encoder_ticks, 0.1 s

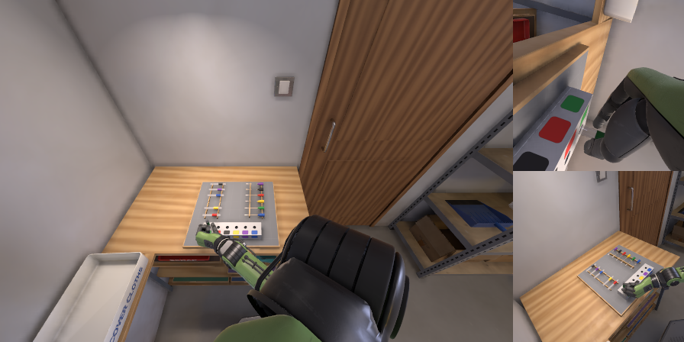R joints -15 3 102 -14 -73, 493 -216 75, 72 -59 -37, 63 77 0, 9, tips 15 30 125, 16 63 126, 6 44 72, -10 40 64. Torso joints 800. Base. Head -51 44. Camera 102 -64 759, 45 -56 -69, -78 -63 0
1877,2083,3207,1887,1215,9,15,30,125,16,63,126,6,44,72,-10,40,64,800,0,0,2048,1469,2548

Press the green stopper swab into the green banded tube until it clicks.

1877,2083,3207,1887,1215,11,15,29,124,15,65,126,6,44,74,-10,40,66,800,0,0,2048,1469,2548
